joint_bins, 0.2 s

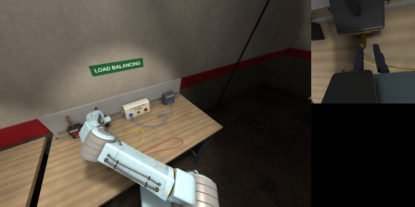R joints -61 69 -43 65 38 39 -15, 634 472 85, 45 16 -88, 34 -94 1, 22. Torso joints 547. Base. Camera 24 167 745, 75 -17 -64, -22 -98 0

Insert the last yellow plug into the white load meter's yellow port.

137 103 159 167 148 92 77 78 128 128 128 128
